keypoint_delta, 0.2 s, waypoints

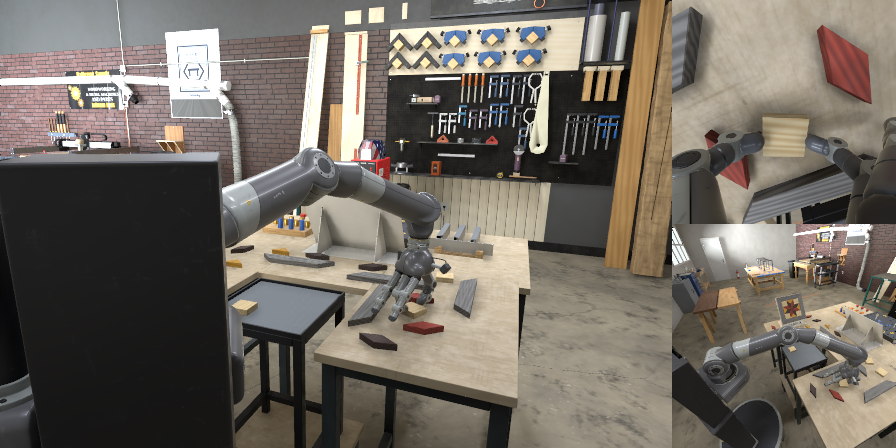R 223 524 1157, -4 100 -3, -74 -5 -67, 50, tips 0 -36 159, 30 124 157, 0 37 163, -30 125 157. Base. Camera 543, 0 24 97, 100 -1 0

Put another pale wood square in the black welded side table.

R500500499488499490513501512t500501501i500488509m500493498r500488509
